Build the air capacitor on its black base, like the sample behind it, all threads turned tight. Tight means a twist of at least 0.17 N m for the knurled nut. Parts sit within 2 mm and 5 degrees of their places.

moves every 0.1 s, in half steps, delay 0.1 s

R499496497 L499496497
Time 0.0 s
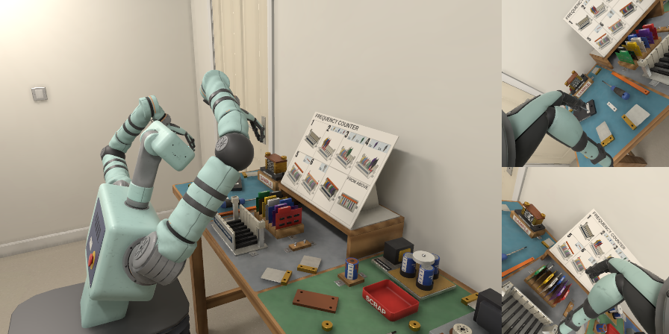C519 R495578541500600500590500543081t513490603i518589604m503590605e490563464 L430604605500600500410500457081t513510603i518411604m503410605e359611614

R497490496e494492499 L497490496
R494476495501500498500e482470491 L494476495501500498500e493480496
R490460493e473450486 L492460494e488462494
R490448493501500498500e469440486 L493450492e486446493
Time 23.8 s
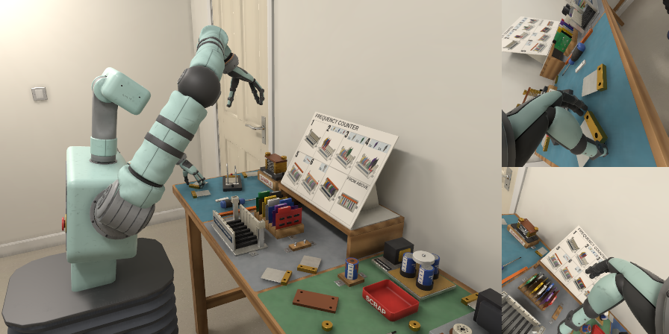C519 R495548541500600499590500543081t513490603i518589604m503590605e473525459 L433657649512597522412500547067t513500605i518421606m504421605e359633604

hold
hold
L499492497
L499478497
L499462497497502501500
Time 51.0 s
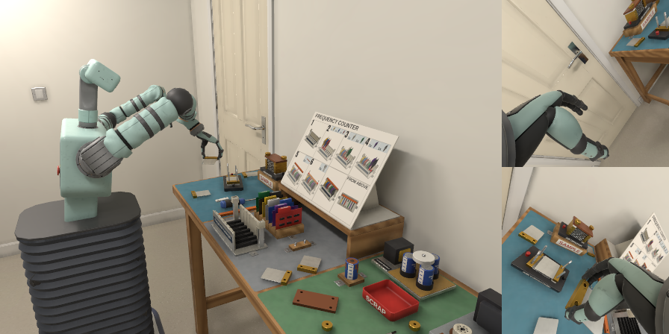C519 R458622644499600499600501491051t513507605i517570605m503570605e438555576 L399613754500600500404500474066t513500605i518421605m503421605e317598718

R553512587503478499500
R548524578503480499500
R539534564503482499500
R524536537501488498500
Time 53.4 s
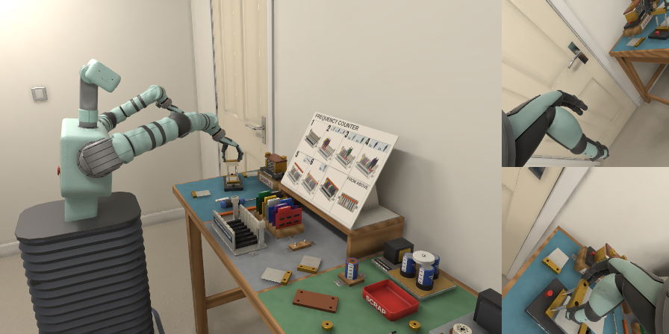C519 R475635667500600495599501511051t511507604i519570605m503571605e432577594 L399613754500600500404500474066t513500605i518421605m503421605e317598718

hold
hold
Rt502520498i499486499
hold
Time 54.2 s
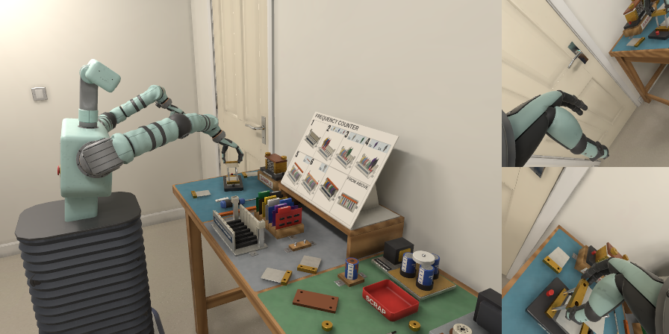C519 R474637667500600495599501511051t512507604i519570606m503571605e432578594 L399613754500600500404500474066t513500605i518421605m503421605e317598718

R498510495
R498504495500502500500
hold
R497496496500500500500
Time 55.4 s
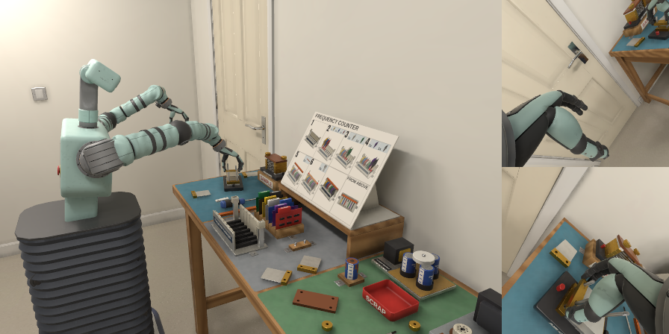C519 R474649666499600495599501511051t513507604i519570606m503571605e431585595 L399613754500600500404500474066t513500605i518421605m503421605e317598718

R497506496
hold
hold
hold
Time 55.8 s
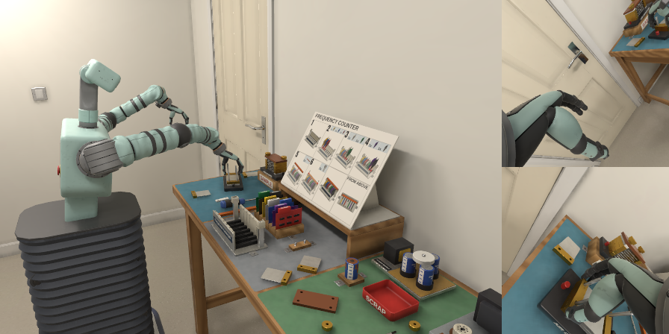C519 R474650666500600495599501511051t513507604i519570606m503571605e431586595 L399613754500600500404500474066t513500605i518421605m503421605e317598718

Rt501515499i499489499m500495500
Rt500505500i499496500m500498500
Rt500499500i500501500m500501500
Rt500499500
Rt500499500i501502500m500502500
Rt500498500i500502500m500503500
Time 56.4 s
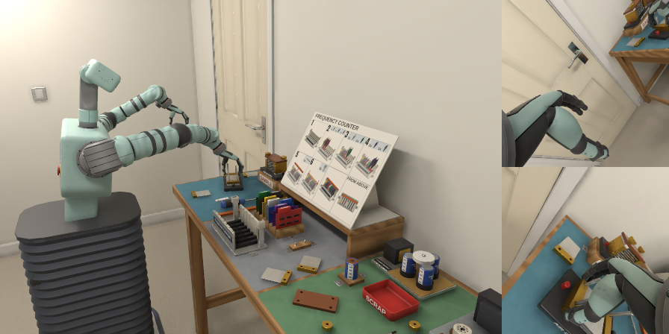C519 R474650666500600495599501511056t513504604i519572606m503573605e431586595 L399613754500600500404500474066t513500605i518421605m503421605e317598718

Rt500494500i500506500m500506500
Ri500507500m500506500
Rt500496500i500505500m500504500
Rt500499500i499502500
hold
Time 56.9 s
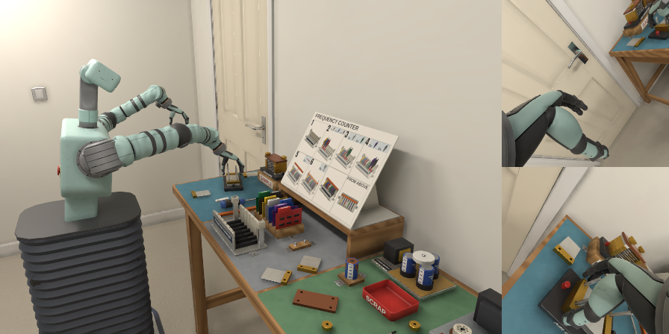C519 R474650666500600495599501511067t513499604i518579606m503578605e431586595 L399613754500600500404500474066t513500605i518421605m503421605e317598718

Rt500501500
R500490496
R500470496
R498442495
R497408492
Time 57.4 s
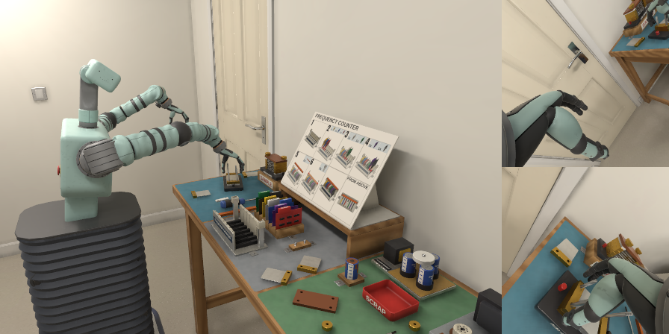C519 R475644666500600495599501511066t513500604i518579606m503578605e432582595 L399613754500600500404500474066t513500605i518421605m503421605e317598718

R502388483
R514406449500504500500
R529438410500508500500e554440419
R540470384502508501500e562452403
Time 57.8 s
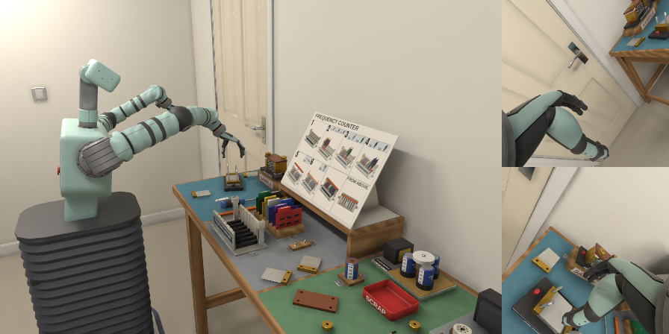C519 R478625656500600495600500508066t513500604i518579606m503578605e438566583 L399613754500600500404500474066t513500605i518421605m503421605e317598718

R545490375501510503500e553462399
R544498372499510502500e543476401
R543502374500510500500
R544496377500510500500
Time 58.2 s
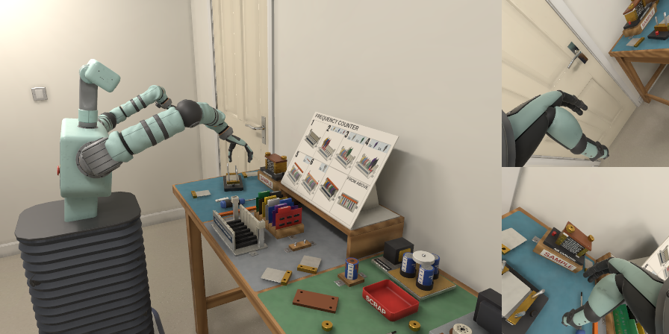C519 R488624630500600497600500501066t513500604i518579606m503579605e449559560 L399613754500600500404500474066t513500605i518421605m503421605e317598718

R543498374499510502500
R542500371499510502500
R544498372500510500500
R545498375500510500500
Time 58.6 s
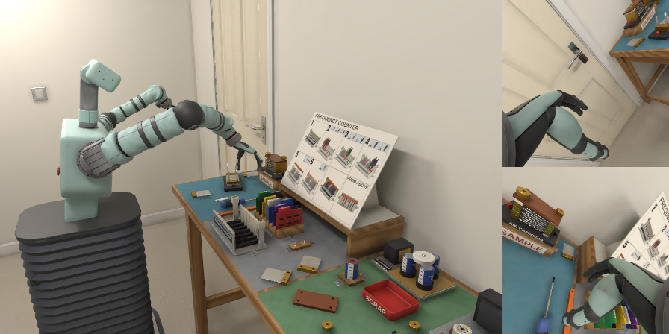C519 R497624603500600498600500494066t513500604i518579606m503579605e451556537 L399613754500600500404500474066t513500605i518421605m503421605e317598718

R542498376500510500500
R544498377500510500500
R545498375500510500500
R542498376500510500500
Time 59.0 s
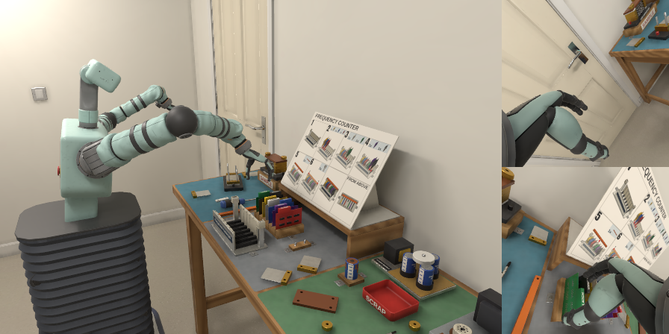C519 R507624576499600498599501487066t513500604i518579606m503579605e448558516 L399613754500600500404500474066t513500605i518421605m503421605e317598718

R542498376498510499500
R542498376500510500500
R543496378500510500500
R543498378501510498500
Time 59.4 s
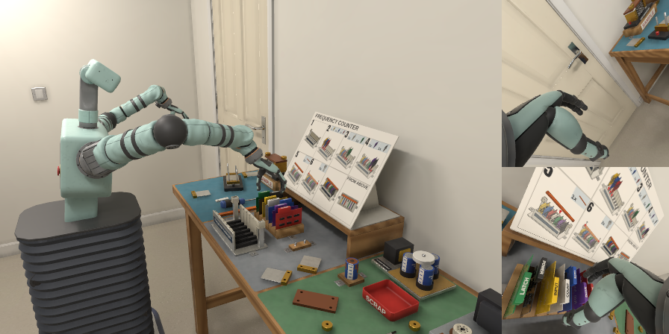C519 R517624548499600499598501479066t513500604i518579606m503579605e443561502 L399613754500600500404500474066t513500605i518421605m503421605e317598718

R541498377501510498500
R541496377500510500500
R543496378500510500500
R541498377499510497500
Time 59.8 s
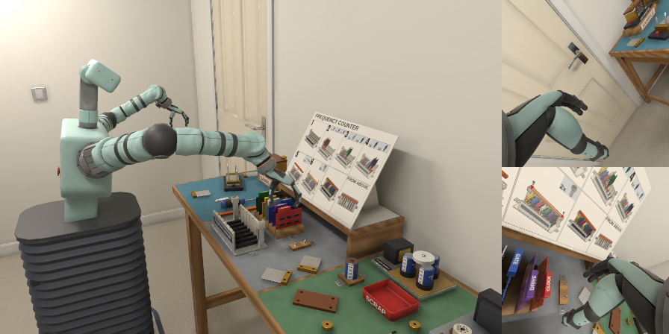C519 R527624522499600500596501472066t513500604i518579606m503579605e439565494 L399613754500600500404500474066t513500605i518421605m503421605e317598718

R541500377499510497500
R542514380501510498500
R540532388501510498500
R529564414
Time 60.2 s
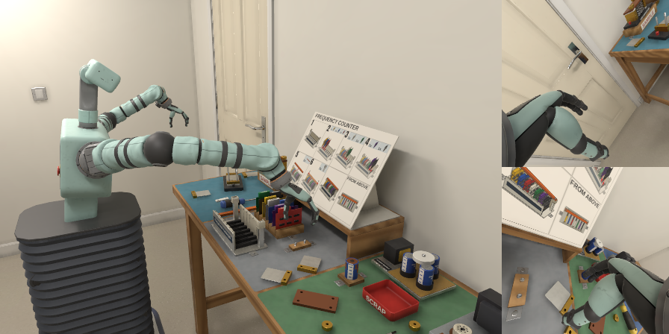C519 R536628495499600501594501465066t513500604i518579606m503579605e441571493 L399613754500600500404500474066t513500605i518421605m503421605e317598718

R520588443498504499500
R510582471
R502560492
R497530501
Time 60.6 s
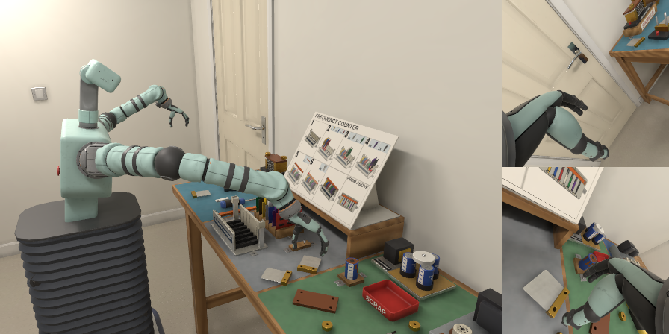C519 R539645487499600500593501464066t513500604i518579606m503579605e445581496 L400613754500600500404500474066t513500605i518421605m503421605e317598718

hold
hold
hold
hold
hold
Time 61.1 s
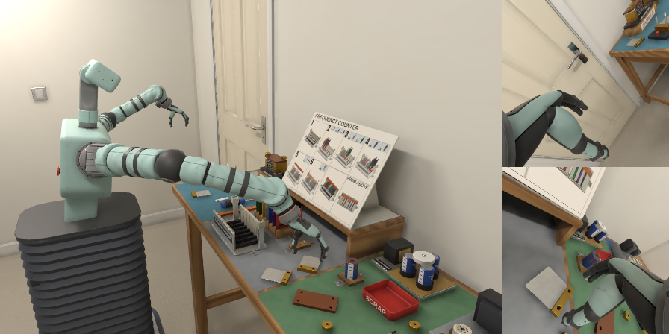C519 R539646487500600500593500464066t513500604i518579606m503579605e446582496 L399613754500600500404500474066t513500605i518421605m503421605e317598718

R499498502
R498498504
hold
hold
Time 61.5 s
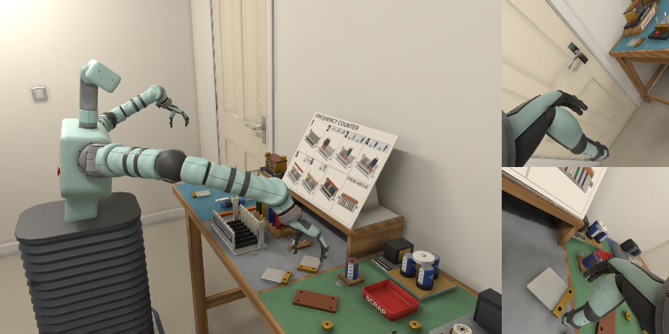C519 R539647488500600500593500464066t513500604i518579606m503579605e446582496 L399613754500600500404500474066t513500605i518421605m503421605e317598718

hold
R497510501e506504510
R497526501501502498500
R497534501
R496536500
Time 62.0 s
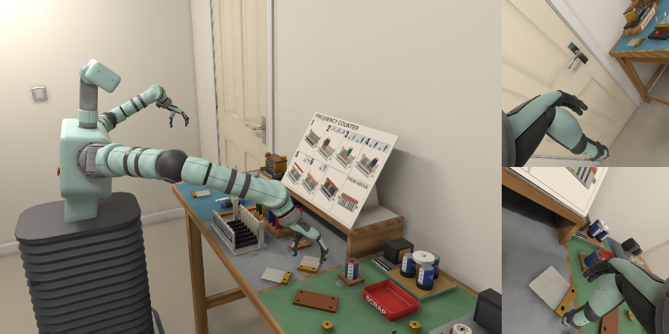C519 R539651488500600500593500463066t513500604i518579606m503579605e447584498 L399613754500600500404500474066t513500605i518421605m503421605e317598718

R496532500
R496526500
R497512501
R497500501
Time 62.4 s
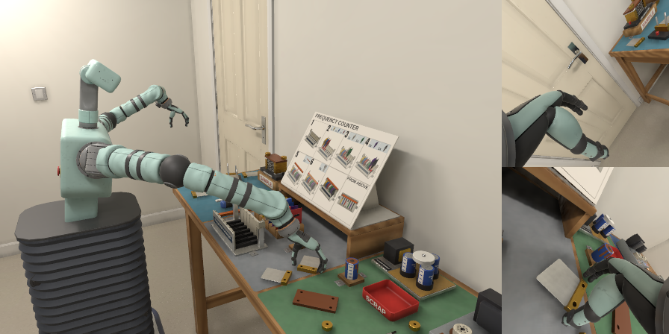C519 R539658488500600500593500463066t513500604i518579606m503579605e447587498 L399613754500600500404500474066t513500605i518421605m503421605e317598718

hold
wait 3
Rt500506500i500496500m500495500
hold
Rt500506500m500495500
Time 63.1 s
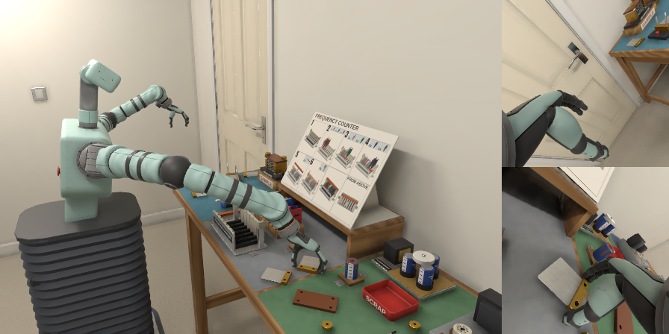C519 R539658488500600500593500463059t513504604i517576606m503575605e447587498 L399613754500600500404500474066t513500605i518421605m503421605e317598718

Rt500505500i500496500m500495500
Rt500505500m500495500
Rt500499500i500496500m500498500
Rt500499500i500496500m500501500
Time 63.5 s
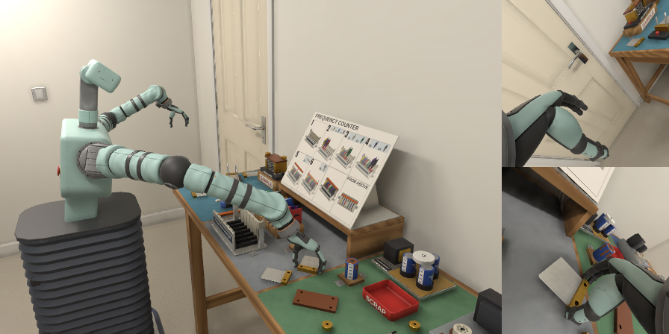C519 R539658488500600500593500463054t513506604i517573606m503572606e447587498 L399613754500600500404500474066t513500605i518421605m503421605e317598718

Rt500502500i500501500m500499500
Rt500511500i500498500m500497500
Rt501519499i500493500m500494499
Rt501522498i500488499m500493499
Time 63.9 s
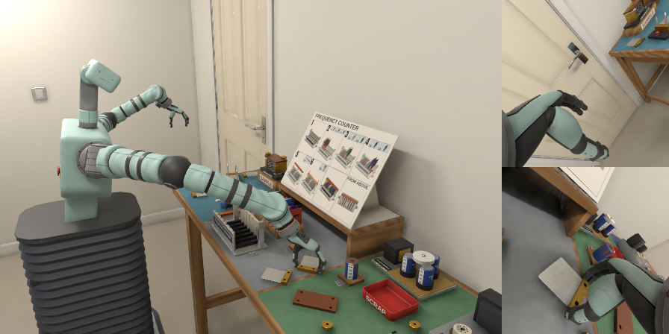C519 R539658488500600500593500463052t513508605i517572606m503572606e447587498 L399613754500600500404500474066t513500605i518421605m503421605e317598718

Rt501519497m500492498
Rt501519497i500487499m500491498
hold
hold
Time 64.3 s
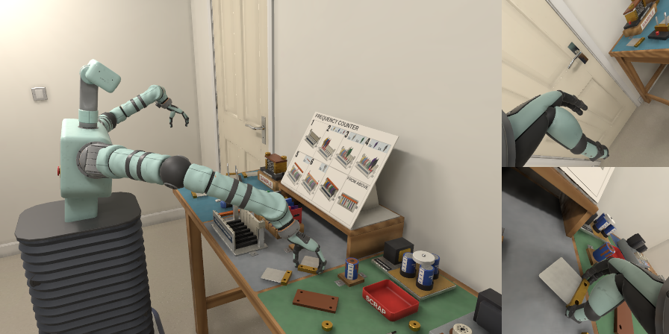C519 R539658488500600500593500463051t513508604i518572605m503572605e447587498 L399613754500600500404500474066t513500605i518421605m503421605e317598718

hold
R497472501
R497442501
R494408504
R489386513
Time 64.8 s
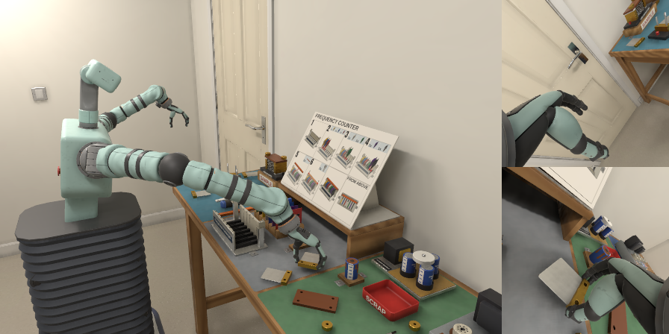C519 R539650488500600500593500463051t513508604i518572606m503572605e445580496 L400613754500600500404500474066t513500605i518421605m503421605e317598718

R478384536500496500500
R463400560502494501500
R451432585502492501500
R444462604500490500500
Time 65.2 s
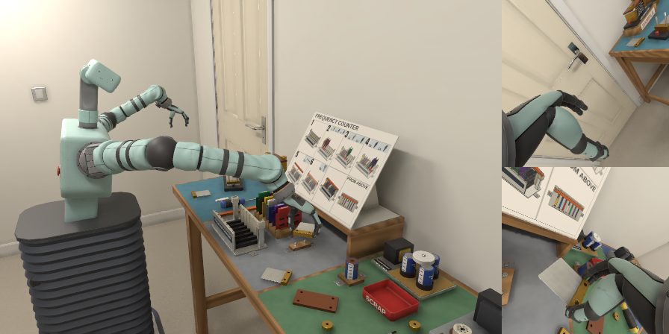C519 R533628498501600501594500466051t513508604i518572606m503572605e438568491 L399613754500600500404500474066t513500605i518421605m503421605e317598718

R440484611500490500500e485474495
R437496612502488501500
R437500614501488503500
R437500614501488503500
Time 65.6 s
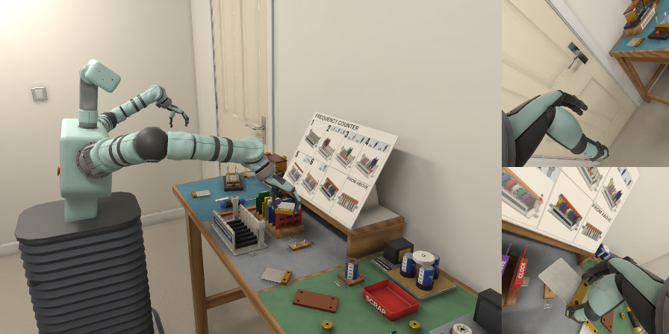C519 R520625522501600500596499473051t513508604i518572606m503572605e435564490 L399613754500600500404500474066t513500605i518421605m503421605e317598718

R437500614502488501500
R438500612502490501500
R437500614502490501500e525480544
R437500614501488503500
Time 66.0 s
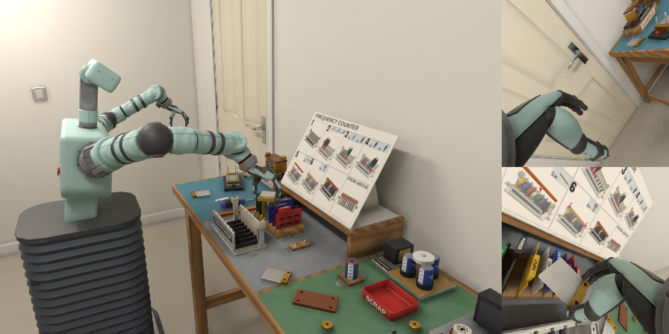C519 R507625547501600500598499481051t513508604i518572606m503572605e439561496 L399613754500600500404500474066t513500605i518421605m503421605e317598718

R438498612499488502500
R438500612502488501500
R438500612502488501500
R439500608502490501500
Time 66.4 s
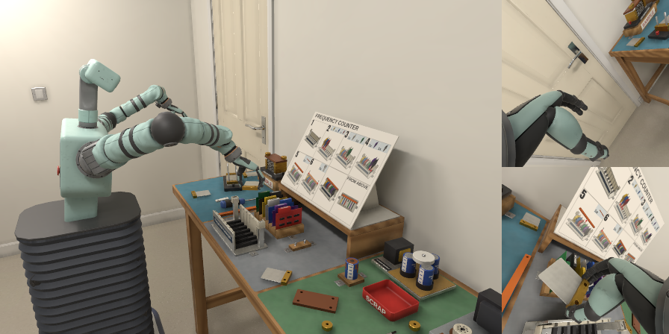C519 R494626572501600500599499490051t513508604i518572606m503572605e445557510 L399613754500600500404500474066t513500605i518421605m503421605e317598718

R438498610502490501500
R438498610500488500500
R439498608500488500500
R439498608502488501500
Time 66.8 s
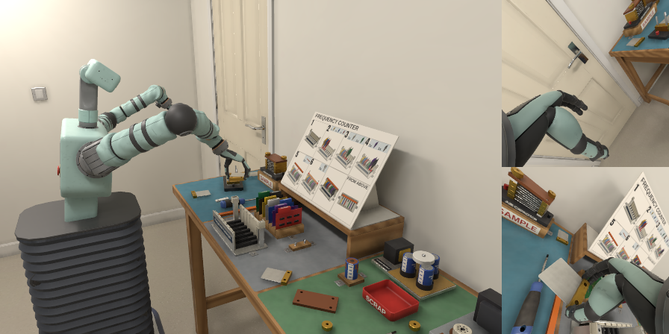C519 R481626597501600500600499498051t513508604i518571606m503572605e450555530 L399613754500600500404500474066t513500605i518421605m503421605e317598718

R439500608502488501500
R440498607502490501500
R441498605502490501500
R445498598502490501500
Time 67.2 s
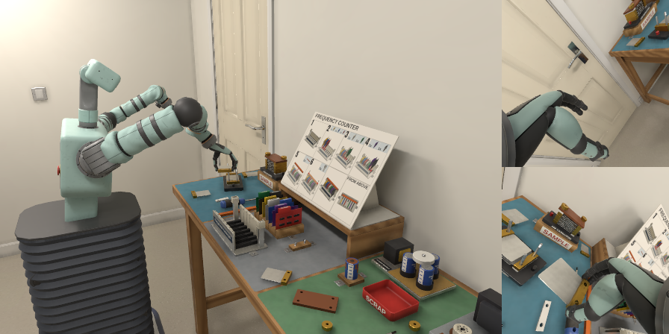C519 R467627622500600500600500506051t513508604i518571606m503572605e449555553 L399613754500600500404500474066t513500605i518421605m503421605e317598718

R456498574503492499500
R470498547503494499500
R485496521
Rt500520497i499488499m501492499
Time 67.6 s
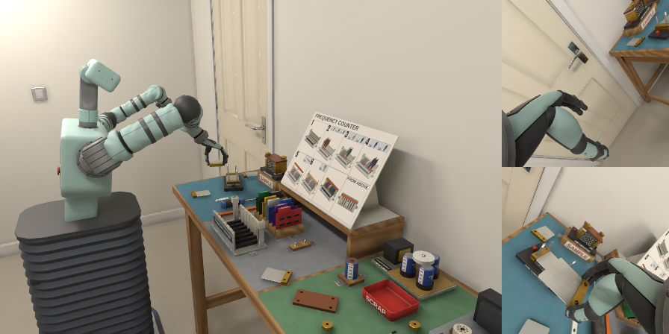C519 R459627637500600501599500511051t513508604i518571606m503572605e446556564 L399613754500600500404500474066t513500605i518421605m503421605e317598718

hold
hold
hold
hold
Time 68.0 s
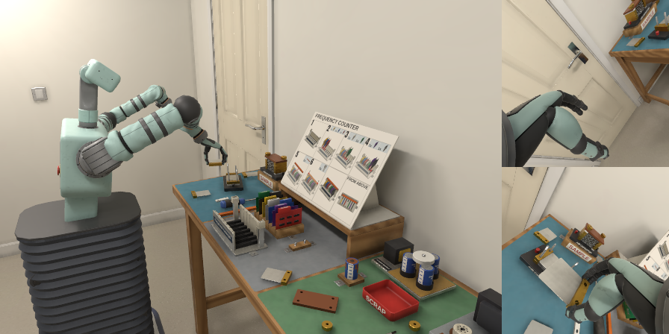C519 R459627637500600501599500511051t513508604i517572605m504572605e446556564 L399613754500600500404500474066t513500605i518421605m503421605e317598718

hold
R501496494
hold
hold
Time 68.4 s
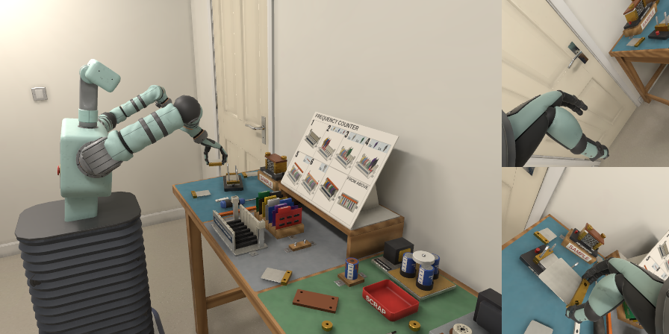C519 R459627637500600501599500511051t513508604i517572605m504572605e446556564 L399613754500600500404500474066t513500605i518421605m503421605e317598718

hold
B501500500
B509500500
B522500500
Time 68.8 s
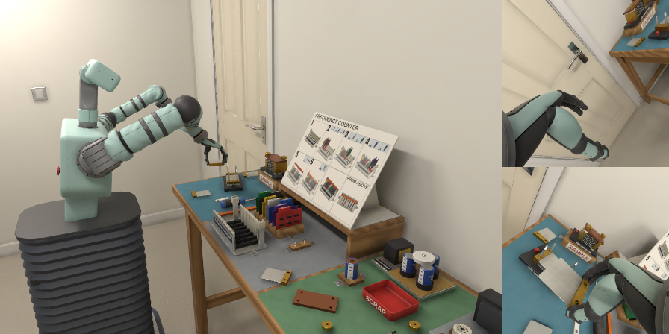C519 R460627637500600501599499511051t513508604i517572605m504572605e447556564 L400613754501600500404501474066t513500605i518421605m503421605e319598719

B535501500
B540501500
B536500500
B526500500
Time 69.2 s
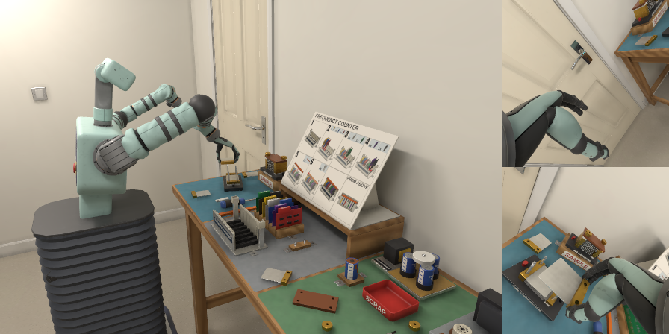C519 R476628645499600501599501511051t513508604i517572605m504572605e461557571 L416615762499600499404499474066t513500605i518421605m503421605e333598725

hold
hold
hold
hold
